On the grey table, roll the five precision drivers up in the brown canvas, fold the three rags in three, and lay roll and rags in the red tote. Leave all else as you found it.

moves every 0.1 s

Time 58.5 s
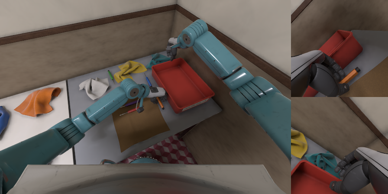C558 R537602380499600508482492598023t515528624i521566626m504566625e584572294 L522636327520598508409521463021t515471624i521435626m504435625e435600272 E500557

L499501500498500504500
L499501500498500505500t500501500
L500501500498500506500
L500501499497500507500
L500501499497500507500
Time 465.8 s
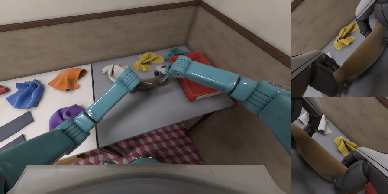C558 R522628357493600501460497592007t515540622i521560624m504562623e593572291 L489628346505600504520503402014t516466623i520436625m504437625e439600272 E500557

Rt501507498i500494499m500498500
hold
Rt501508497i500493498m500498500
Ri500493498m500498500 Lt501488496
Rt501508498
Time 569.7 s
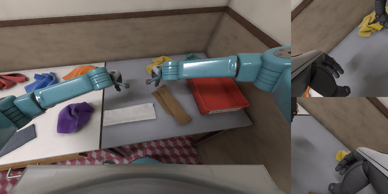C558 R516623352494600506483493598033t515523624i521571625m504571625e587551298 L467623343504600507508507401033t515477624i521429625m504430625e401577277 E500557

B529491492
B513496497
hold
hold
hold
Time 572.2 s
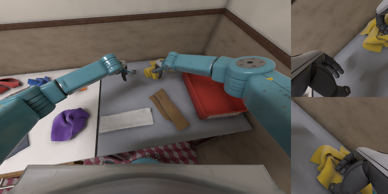C558 R523636379494600503483496599033t515522624i521571625m504571625e572560302 L472626365505600506508505400033t515477624i521429625m504429625e416576289 E500557

R500503500
hold
R500503500t500502500i500498500m500498500
Rt500504500m500499500
R500503501t501508499i500495499m500498499
Rt501511498i500494499m500497499
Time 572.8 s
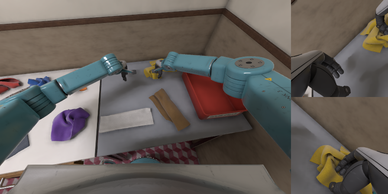C558 R523637379495600503483496599026t515527624i521567625m504569625e572560302 L472626365505600506508506400033t515477624i521429625m504429625e416576289 E500557

Rm500497499
Rt500504500
Rt500503500i500497500m500498500
R500501500t500501500i500498500m500498500
R500501501t500503499i500497499m500497500
Rm500497500
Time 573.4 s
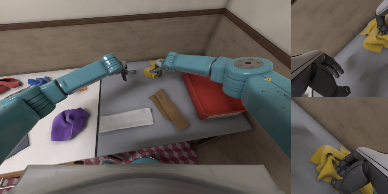C558 R523637379495600503483496599014t516535622i521562624m504565624e571560302 L472626365505600506508506400033t515477624i521429625m504429625e416576289 E500557

R500501501t500503499i500497499
R500501501m500498500
R500501501t500503500
R500500501i500498500
R500500501m500499500
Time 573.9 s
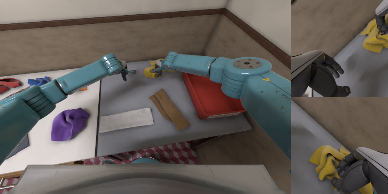C558 R523637380495600503483496599009t516537622i521560624m504562624e571561302 L472626365505600506508506400033t515477624i521429625m504429625e416576289 E500557

Rt500503499
Rt500503499i500497500m500498500
hold
Rt500502500
R500501501t500503500i500498499m500499500
Ri500498499m500499500
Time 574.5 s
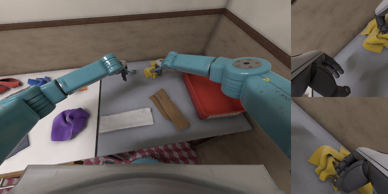C558 R523637380495600503483496599004t516539622i521557624m504560624e570561302 L472626365505600506508506400033t515477624i521429625m504429625e416576289 E500557

R499500501m500499500
Rt500502499i500498500m500499500
hold
R500501501m500499500
Rt500502500
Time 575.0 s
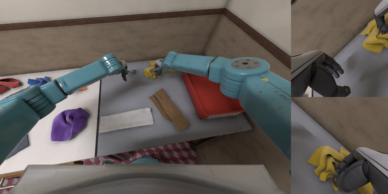C558 R523637381495600503483496599002t516541622i521556624m504559624e570561302 L472626365505600506508506400033t515477624i521429625m504429625e416576289 E500557

R500500501
Rt500503500i500498500
Rt500503499m500499500
R500500501t500504499i500497499
Rm500498500
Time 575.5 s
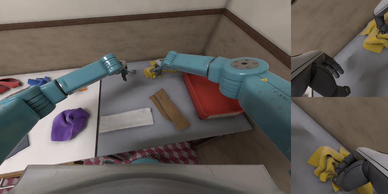C558 R523637381495600503483496599001t516541622i521555624m504558624e569561302 L472626365505600506508506400033t515477624i521429625m504429625e416576289 E500557

R500501501
R501499500
R502497498i499496499
R503495498
R503493497t500504499
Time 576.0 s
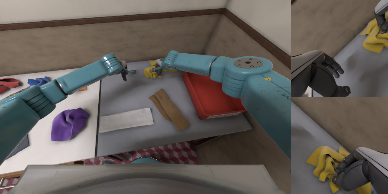C558 R523636380495600503483496599000t516541623i520555624m504557624e571560302 L472626365505600506508506400033t515477624i521429625m504429625e416576289 E500557

R502493497i500496499m500498500
R503494497e507492502
R502496498t501505498
Rt501506498
Ri500495498
hold
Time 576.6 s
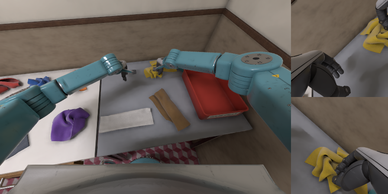C558 R524633379495600503483496599000t516541623i521555624m504556624e574557302 L472626365505600506508506400033t515477624i521429625m504429625e416576289 E500557

R500500500
hold
R501500499 L501500501
R504499497 L503500502
R508499495 L507500504
R512500492500499500500 L510500505500499500500
R515500489 L512500507
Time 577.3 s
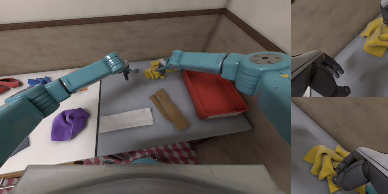C558 R528633377495600503483496598000t516541623i521555624m504556624e579556302 L476626366505600506508505401033t515477624i521429625m504429625e419576290 E500557

R517500487499498500500 L514500508500499500500e515496508
R519500487 L515500509500499500500
R519499487500498500500t500506498 L515500509500499500500
R519499487 L516500509500499500500
R518499487500499499500 L514499508
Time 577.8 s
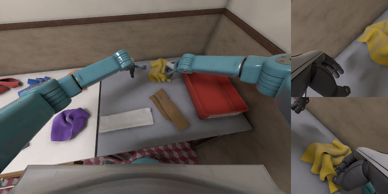C558 R538632370495600503480496598000t516541623i521555624m504556624e592555298 L484626371505600506510505401033t515477624i521429625m504429625e429574294 E500557

R516500489500499499500 L513499507500499500500
R512500491 L510500506
R509500493499499500500e508495497 L507500504
R505500497 L503500502
L501500501
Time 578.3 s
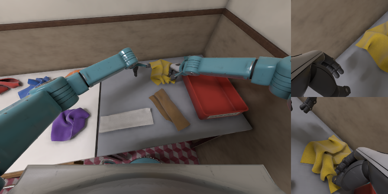C558 R543632367496600503478496598000t516541623i521555624m504556624e598553296 L487626374505600506511505401033t515477624i521429625m504429625e435574295 E500557

hold
hold
R501497500500499500500 L503500498500499500500
R502494500500498501500 L507500497500497500500
R504490501499496502500 L511500495500496500500
R505488502499495503500 L513500494500496500500
